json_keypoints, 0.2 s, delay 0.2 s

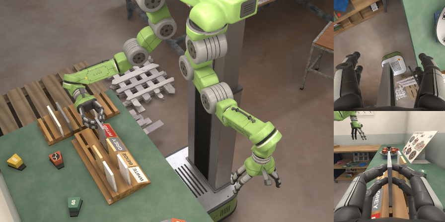R 458 -19 174, 2 99 -13, 100 -2 0, 3, tips 18 -8 146, 18 10 146, -18 11 146, -18 -8 146. L 135 578 217, 0 0 -100, 91 -41 0, 126, tips 18 74 147, 18 -74 147, -18 -74 147, -18 74 147. Base. Camera 776 1119 1447, -34 -59 -73, -85 53 -4
{"right": {"points": [455.7, -138.0, 189.8, 446.3, -18.9, 174.2, 469.1, -19.2, 174.2], "thumb": [18.4, -8.4, 146.0], "index": [18.4, 10.5, 146.5], "middle": [-18.4, 10.6, 145.6], "ring": [-18.4, -8.3, 145.7]}, "left": {"points": [135.4, 578.9, 336.7, 201.9, 548.6, 216.7, 68.5, 608.1, 216.7], "thumb": [18.4, 74.0, 146.6], "index": [18.4, -74.1, 146.5], "middle": [-18.4, -74.1, 146.5], "ring": [-18.4, 74.1, 146.5]}, "base": [0.0, 0.0, 0.000]}

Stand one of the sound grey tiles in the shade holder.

{"right": {"points": [453.6, -138.5, 182.0, 446.7, -19.1, 168.0, 466.7, -19.6, 168.1], "thumb": [18.5, 16.0, 131.8], "index": [18.4, -25.3, 123.9], "middle": [-18.4, -22.1, 125.4], "ring": [-18.4, 24.6, 124.7]}, "left": {"points": [134.8, 578.6, 336.9, 201.5, 548.4, 217.0, 68.0, 607.8, 216.9]}}
